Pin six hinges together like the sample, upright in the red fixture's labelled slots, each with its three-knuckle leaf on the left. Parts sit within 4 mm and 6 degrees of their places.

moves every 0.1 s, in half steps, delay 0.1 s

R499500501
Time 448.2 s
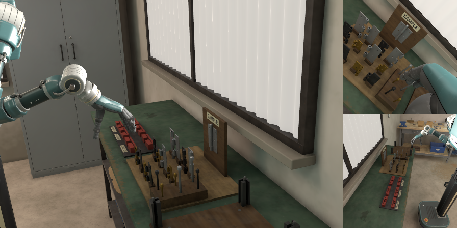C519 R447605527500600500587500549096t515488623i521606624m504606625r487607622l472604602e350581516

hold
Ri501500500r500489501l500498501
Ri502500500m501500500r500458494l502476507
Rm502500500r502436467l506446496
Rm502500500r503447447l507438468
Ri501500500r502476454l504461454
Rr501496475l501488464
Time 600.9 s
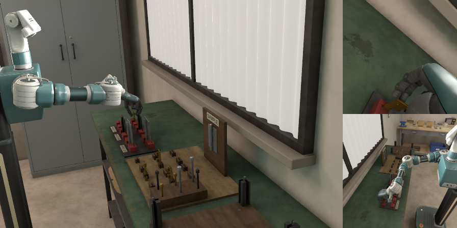C519 R438658725504600499595496531017t515531625i524562625m507563625r490541561l478540556e426603635

R497494500r500499505l500499504
R497476500r500500502l500500502
R497454497
R501444487
R506444473
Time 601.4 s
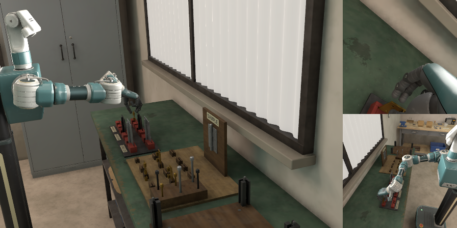C519 R438652725504600500595496531017t515531625i524562625m507563625r490540566l478539559e427601635

R516450444e531472449
R525458417e540476422
R530466400e542482402
R530472394e536488397
R532476393e529492393
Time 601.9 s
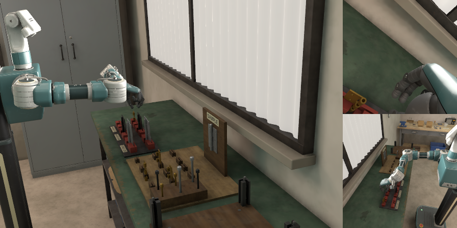C519 R445640704505600500595495531017t515531625i524562625m507563625r490541566l478539559e437594614

R532480393500500503500e521490389
R530482394
R530482394
R530484394499500501500
R530488394497498503500
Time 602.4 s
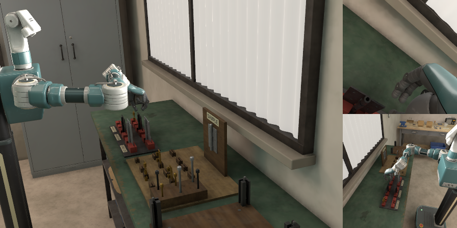C519 R453635676504600501595496531017t515531625i524562625m507563625r490541566l478539559e440592585

R532494396e483492386
R533498394
R532498393500500503500
R532498393
R532502393e451498397
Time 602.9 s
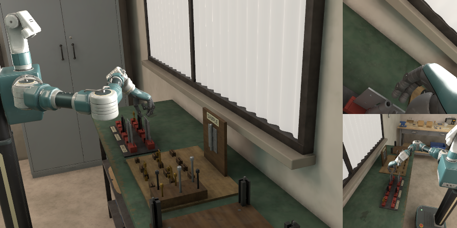C519 R462634648502600500595498532017t515531625i524562625m507563625r490541566l478539559e432592557

R530506394499498501500e446496403
R530510394e442496410
R530516394e439498419
R530518394
R530518394500500503500
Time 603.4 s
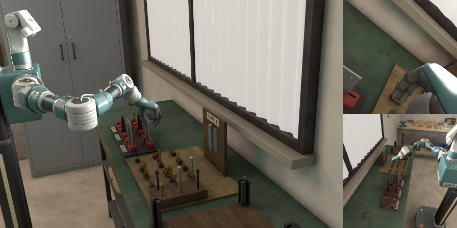C519 R470637623501600500595499533017t515531625i524562625m507563625r490541566l478539559e420591538

R532520396
R532520398
R525524409
R521528424
R512532451
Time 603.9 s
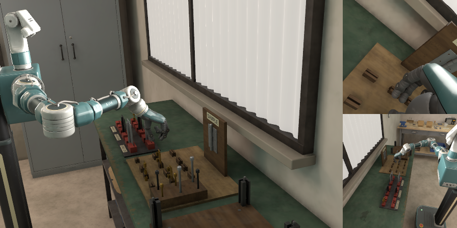C519 R478644596500600500594500533017t515531625i524562625m507563625r490541566l478539559e404591522

R505530477
R500518494
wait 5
R497498503
hold
hold
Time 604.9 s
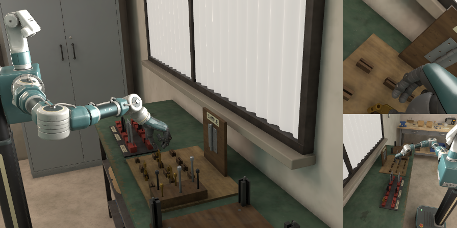C519 R479648593500600500595500533017t515531625i524562625m507563625r490541566l478539559e402591521

R497498503
hold
R497502503
R499518501
R497538500
R497542500
R497534503
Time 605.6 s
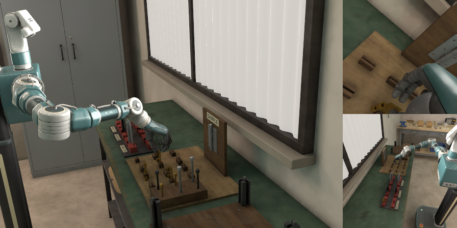C519 R479654593500600500595500533017t515531625i524562625m507563625r490541566l478539559e403593522

R497518503
hold
hold
Rt500504500i500498501m500497500
Rt500506500i500496501m500495500
Rt500506500i500495500m500495500
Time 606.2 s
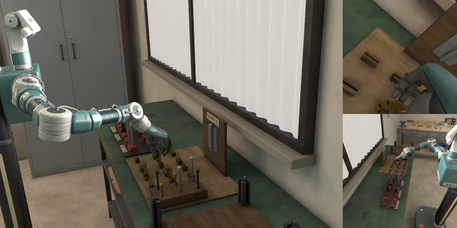C519 R479656593500600500595500533014t515532625i524562626m507562625r490541566l478539559e403593522

Rt500506500i500493500m500495500
Rt500506500i500493500m500495500
Rt500506500i500494500m500495500
Ri500495499m500494500
Rt500506498i499496498m500499499
